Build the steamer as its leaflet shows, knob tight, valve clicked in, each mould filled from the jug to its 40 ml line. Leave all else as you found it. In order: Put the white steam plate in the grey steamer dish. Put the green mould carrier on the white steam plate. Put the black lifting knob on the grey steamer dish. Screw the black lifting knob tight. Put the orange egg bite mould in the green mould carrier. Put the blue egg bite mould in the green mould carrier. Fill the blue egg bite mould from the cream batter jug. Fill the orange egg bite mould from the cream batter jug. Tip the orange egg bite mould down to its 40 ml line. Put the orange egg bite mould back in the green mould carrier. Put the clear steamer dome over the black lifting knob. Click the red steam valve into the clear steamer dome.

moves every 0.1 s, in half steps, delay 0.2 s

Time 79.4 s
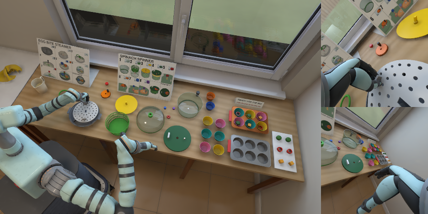C559 R485769338500600500597500525081t513490603i518589604m503590605e463751262 L376818442496599487474487404001t513468604i517451603m504455605e304801410

L498496499503524499500
L498496499503524497500
L496498499501520496500
L496500499501514498500
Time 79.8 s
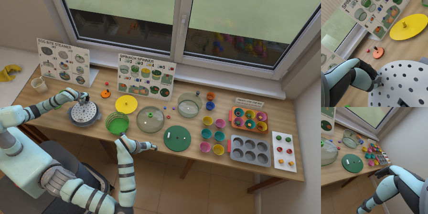C559 R485769338500600500597500525081t513490603i518589604m503590605e463751262 L376817442496599490457489410001t512468604i517452603m504455605e300800413

L498504499500508500500
L498510499
L498508499
hold
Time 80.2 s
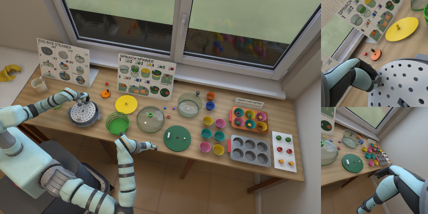C559 R485769338500600500597500525081t513490603i518589604m503590605e463751262 L376818443495599490451489413001t512468604i517452603m504455605e298799413

hold
hold
hold
L499502497494500504500
L501508498491498508500
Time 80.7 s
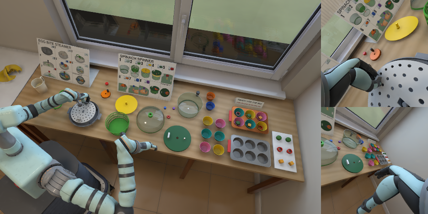C559 R485769338500600500597500525081t513490603i518589604m503590605e463751262 L376819443495599490451489413001t512468604i517452603m504455605e298800413

L501510498493498508500
L501512498496498507500
L499516497
L498518499
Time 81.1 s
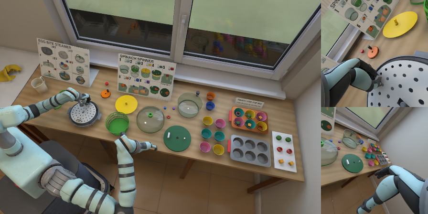C559 R485769338500600500597500525081t513490603i518589604m503590605e463751262 L376822442490598485453483414001t512468604i517452603m504455605e300799413

L498520499
L498520499t497488496i501502500
L496520499
L496518499
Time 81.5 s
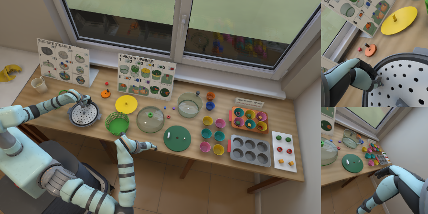C559 R485769338500600500597500525081t513490603i518589604m503590605e463751262 L376827442489598485453482413001t512468604i517452603m504455605e300800412

L498510499
hold
hold
L497498497t498491496m500505497
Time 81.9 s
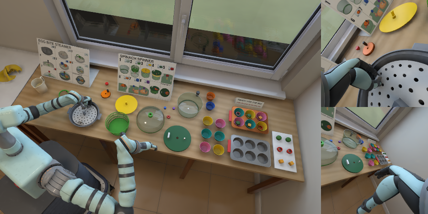C559 R485769338500600500597500525081t513490603i518589604m503590605e463751262 L376830442490598485453482413001t512468604i518451604m504455605e299801411

L495498496t499497499i500501500m500502499
L495498496t500501500i500499500m500499500
Lt500501500
Lt499502500i500497500m500498500
Lt499502500i500497500m500497500
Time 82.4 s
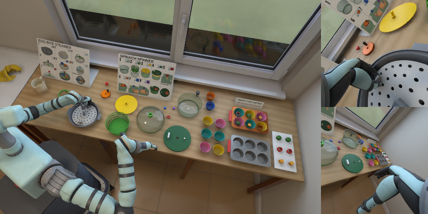C559 R485769338500600500597500525081t513490603i518589604m503590605e463751262 L376830442490598485453482413003t513469604i518451604m503455605e299801411

Lt499504499i500495500m500495500
Lt500503500i500495501
Li500495501m500495501
hold
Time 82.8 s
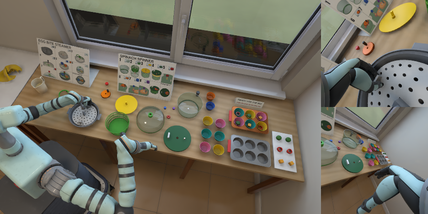C559 R485769338500600500597500525081t513490603i518589604m503590605e463751262 L376830441490598485453482413009t512472604i518448603m503452604e299801411

L497494501i501496501
L497472501
L496450501i501500500e505486516
L482446502501510498500t500501500i499502500m500497500e489482520
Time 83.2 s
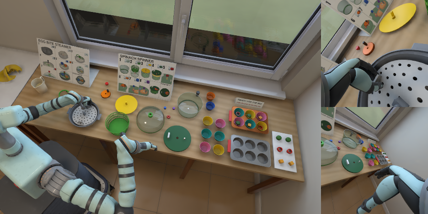C559 R485769338500600500597500525081t513490603i518589604m503590605e463751262 L376829441490598485453482414014t512474605i519444604m503449605e299801411

L466454507503522499500t500504500i499498501m500495500
L451474515503530497500t500510500i499491501m500491500
L439492518501536496500t500514500i500486501m500487500
L432496521502546494500t500512500m500489500
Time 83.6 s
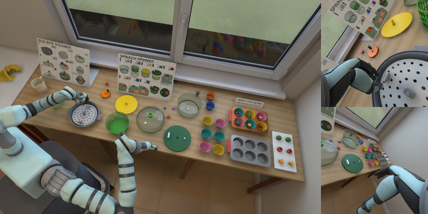C559 R485769338500600500597500525081t513490603i518589604m503590605e463751262 L371819443489599488444484419019t512476605i518443605m503444605e295798414

L427498524504556493500t500508500i500495500
L418500525504560493500e412482485
L409500526504562493500e418480481
L406502528503564492500e430478481
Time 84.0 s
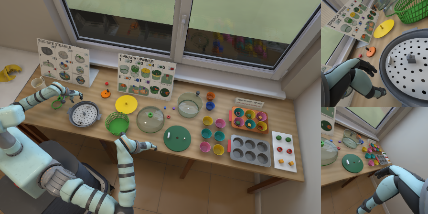C559 R485769338500600500597500526081t513490603i518589604m503590605e463751262 L356819448490599494417488445044t512489605i518431606m503432606e277794414

L406502528500564494500e446476486
L413504528500562494500e462478494
L420506526500558494500e477480501
L432504521500548494500e488484504
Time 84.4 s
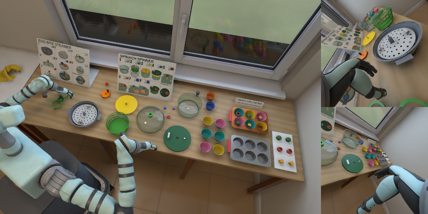C559 R485769338500600500597500525081t513490603i518589604m503590605e463751262 L336820454494600499401494489045t512490605i518431605m503432606e261790410

L446502516499538496500
L461502510501528498500
L472500508501520498500
L487498502
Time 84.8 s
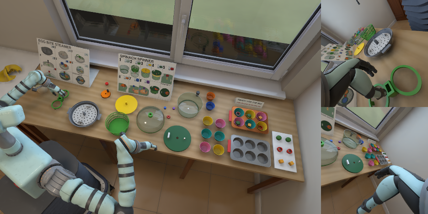C559 R485769338500600500597500525081t513490603i518589604m503590605e463751262 L322821459499600500403499523045t512490605i518431605m503432606e257786410

hold
hold
hold
L499514496500502500500
L500532494
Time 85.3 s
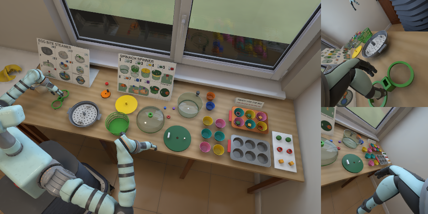C559 R485769338500600500597500525081t513490603i518589604m503590605e463751262 L320821460500600500404500529045t512490605i518431605m503432606e257785411

L499534496499502502500
L499530496
L499526497
L499524497
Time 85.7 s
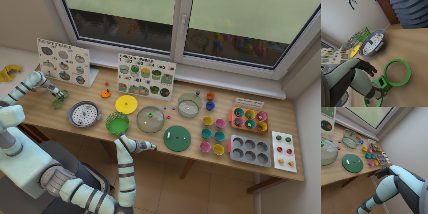C559 R485769338500600500597500525081t513490603i518589604m503590605e463751262 L320827459499600499405500530045t512490605i518431605m503432606e258787410

L501514498
hold
hold
Lt500497500i500503500m500503500
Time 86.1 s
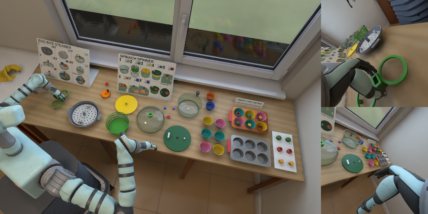C559 R485769338500600500597500525081t513490603i518589604m503590605e463751262 L320833459499600499405500530045t512490605i518431605m503432606e259790408

Lt500494500i500505500m500505500
Li500505500m500505500
Lt500495500i500505500m500506500
Lt500496500i500505500m500506500
Lt500496500i500506500m500506500
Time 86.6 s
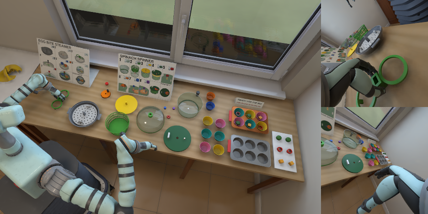C559 R485769338500600500597500525081t513490603i518589604m503590605e463751262 L320833459499600499405499530036t512485605i518436605m503437606e259790408

Lt500495500i500506500m500506500
Lt500500499i500506500m500500499
Lt500495499i500503499m500502499
Lt501488497i499505498m500504498
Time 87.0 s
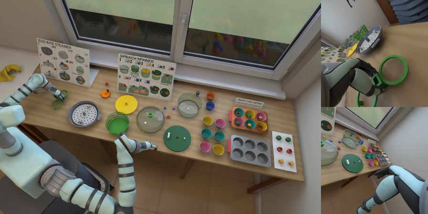C559 R485769338500600500597500525081t513490603i518589604m503590605e463751262 L320833459499600499405499530028t513483605i518442606m503442606e259790408

Lt502481496i499508497m500506498
Li499509497
Li500510497m500506498
Lt501484496
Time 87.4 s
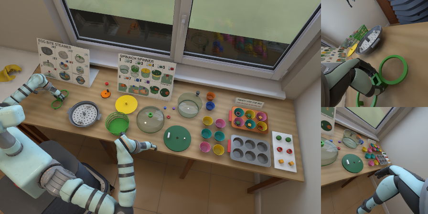C559 R485769338500600500597500525081t513490603i518589604m503590605e463751262 L320833459499600499405499530026t513481604i517442605m503442605e259790408

Li500510498
hold
hold
L501472498
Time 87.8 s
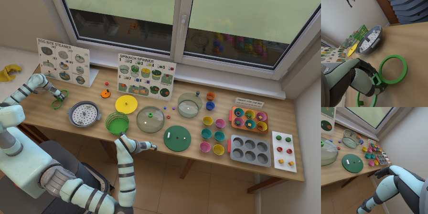C559 R485769338500600500597500525081t513490603i518589604m503590605e463751262 L320833459499600499405499530025t513481604i518442605m503442605e259790408

L504448495500498500500
L515448486501486498500
L528456480501472498500e487500489
L541458474500458500500e490506486
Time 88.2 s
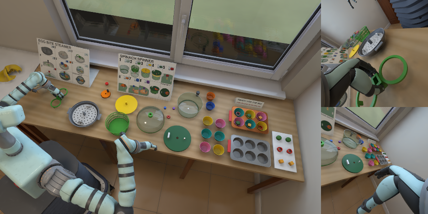C559 R485769338500600500597500525081t513490603i518589604m503590605e463751262 L321826458499600500404499528025t513481604i518443605m503442605e258787409

L554456465500450500500e491504489
L565454458501444498500e498504493
L568458453500440500500e508506501
L570466454498438499500e522510510
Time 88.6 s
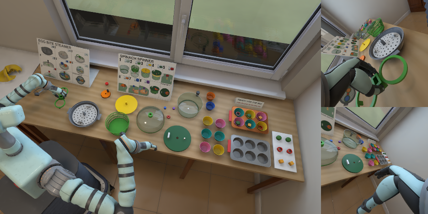C559 R485769338500600500597500525081t513490603i518589604m503590605e463751262 L331817452499600500400499495025t513481604i518443605m503442605e255787407

L570474456499436497500e537516517
L567482457501436498500e552524520
L565488457499436497500e571530520
L565492457499436497500e591534518
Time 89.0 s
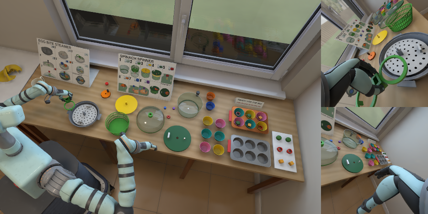C559 R485769338500600500597500525081t513490603i518589604m503590605e463751262 L347811442499600500413499450025t513481604i518443605m503442605e259789409

L568494455501438498500e609538509
L565496458501442498500e619540498
L557496462500446500500
L546498469500454500500
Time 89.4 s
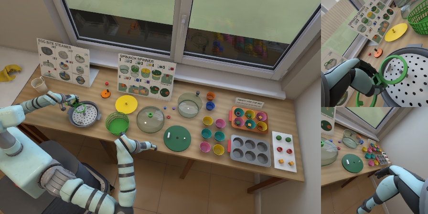C559 R485769338500600500597500525081t513490603i518589604m503590605e463751262 L362810433500600499446499416025t513481604i518443605m503442605e278797412

L535500476500464500500
L520512484500478500500
L510520491500490500500
L501514498
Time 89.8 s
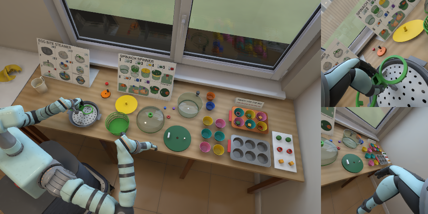C559 R486769338500600500597500525081t513490603i518589604m503590605e463751262 L372810427500600499474499403025t513481604i518443605m503442605e301806405

hold
hold
hold
hold
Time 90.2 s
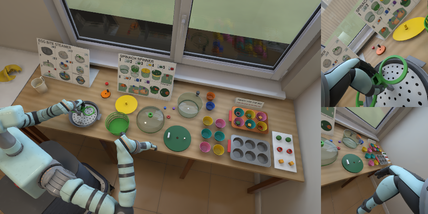C559 R485769338500600500597500525081t513490603i518589604m503590605e463751262 L373813426500600499477499403025t513481604i518443605m503442605e302806404

L496498499503500499500t500484496m501506498
L494500500503500497500
L494502500501500496500
L496506501
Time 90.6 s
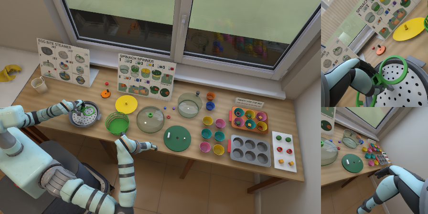C559 R485769338500600500597500525081t513490603i518589604m503590605e463751262 L372814426501600500477501403025t512481604i518443605m504442605e301806405

L496508499
L496508499e491492508
L498508499e492492510
L498508499
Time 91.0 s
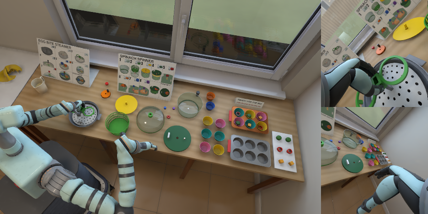C559 R485769338500600500597500525081t513490603i518589604m503590605e463751262 L372815426502600500477501403025t512481604i518443605m504442605e299806405

L498508499
L498508499
L496508499
L496508499
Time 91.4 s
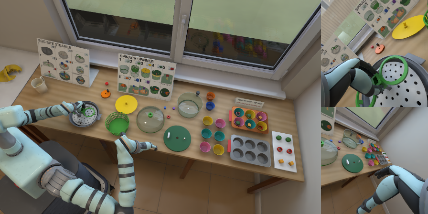C559 R485769338500600500597500525081t513490603i518589604m503590605e463751262 L372818426502600501477501403025t512481604i518443605m504442605e298805407

L498508499
L498508499
L498508499
L497508501t502484496
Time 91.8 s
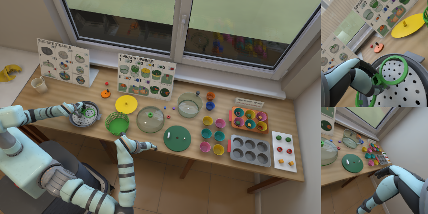C559 R485769338500600500597500525081t513490603i518589604m503590605e463751262 L372820426502600500477501403025t512481604i518443605m504442605e296804407

L497508501
L498508499
L498508499
L498508499
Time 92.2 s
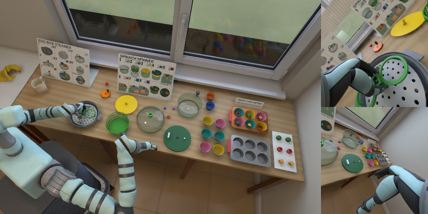C559 R485769338500600500597500525081t513490603i518589604m503590605e463751262 L372823426502600500477501403025t512481604i518443605m504442605e295804407

L498508499
L496508499
L496506499
L498504499
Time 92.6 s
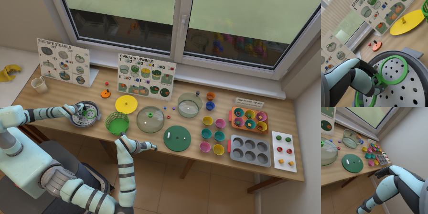C559 R485769338500600500597500525081t513490603i518589604m503590605e463751262 L372825426502600500477501403025t512481604i518443605m504442605e294804407

L498502499
L498502499
hold
hold
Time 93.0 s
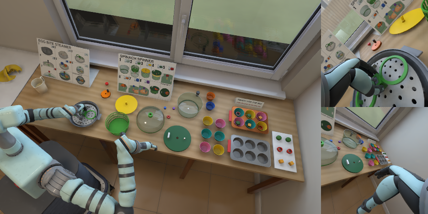C559 R485769338500600500597500525081t513490603i518589604m503590605e463751262 L372827426502600501477501403025t512481604i518443605m504442605e294804407

hold
Lt501492499i500505499m500503499
Lt500499500i500500501m500501500
Lt500501500i500499500m500499500
Lt500501500i500499500m500498500
Lt500502500i500498500m500498500
Lt500502500i500497500m500497500
Lt500507500i500491500m500493500
Lt501506500i500493499
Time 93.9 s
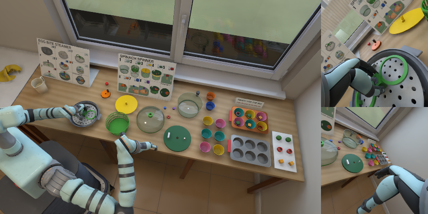C559 R485769338500600500597500525081t513490603i518589604m503590605e463751262 L372827426502600500477501403031t512484605i518440606m504440605e294804407

Lt501504500
hold
hold
hold
hold
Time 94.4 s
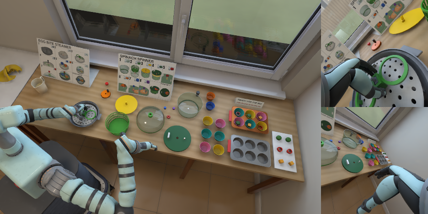C559 R485769338500600500597500525081t513490603i518589604m503590605e463751262 L372827426502600500477501403044t513489605i518433605m504433605e294804407

hold
R485502508500490500500 L497474501e507496504
R471508516500480500500 L496450507e515496507
R458512524502472501500 L493438527500504500500e511486518
R447518533502462501500 L488436547500508500500e502474532
R433524543500452500500 L483438562499510502500e490462541
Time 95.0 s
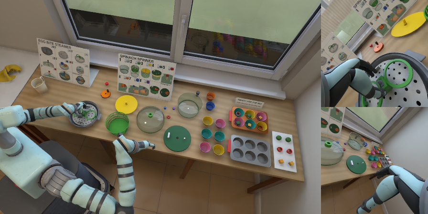C559 R482771340500600500594500535081t513490603i518589604m503590605e463754263 L372820428502600500476501403044t513489605i518433605m504433605e295804408

R422530550499444502500 L481442574499512502500
R420530549500444500500e492568544 L479452582500512500500
R423528546500446500500e488568547 L478466583500512500500
R434524539501452503500e487556544 L480480584502514501500
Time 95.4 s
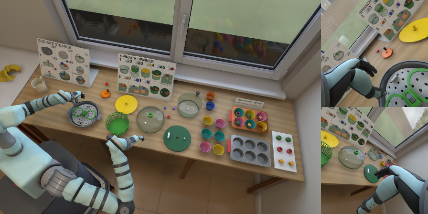C559 R467777350500600500574500567081t513490603i518589604m503590605e463765268 L369808442501600500468500405044t513489605i518433605m504433605e293796416

R447520533501462503500e488546536 L481490582502514501500
R463512523500472500500e490532528 L482498566500510500500
R474506514500482500500e494520519 L487498546
R485502506502490501500 L492498523502502501500
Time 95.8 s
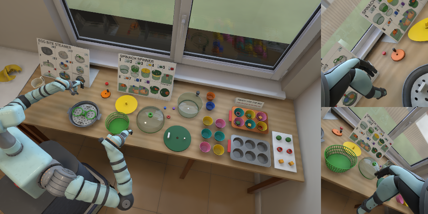C559 R454783359500600500548500588081t513490603i518589604m503590605e461778277 L365804461500600499459499409044t513489605i518433605m504433605e287787423

hold
hold
hold
hold
